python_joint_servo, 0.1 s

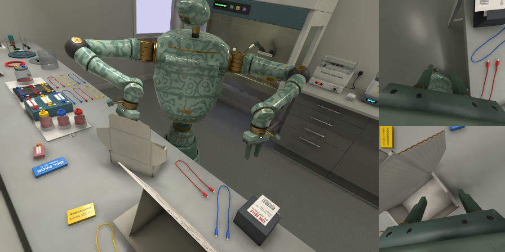R joints 108 61 -125 135 88 -94 155, 373 -298 137, 22 -22 -95, -73 -69 -1, 76. L joints 108 54 -122 111 102 -77 102, 463 294 133, 12 6 -99, 38 -93 -1, 43. Torso joints 349. Base. Camera 1132 -91 705, -83 10 -55, 3 99 13
right.servo_j([1.881, 1.061, -2.181, 2.363, 1.532, -1.637, 2.706])
right.gripper.move(0.076)
left.servo_j([1.886, 0.948, -2.131, 1.930, 1.776, -1.348, 1.782])
left.gripper.move(0.043)
torso.move(0.349)
base.move(0.000, 0.000, 0.000)

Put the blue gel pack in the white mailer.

right.servo_j([1.868, 1.321, -2.166, 2.370, 1.477, -1.630, 2.463])
left.servo_j([1.882, 0.946, -2.132, 1.928, 1.773, -1.345, 1.782])
torso.move(0.351)
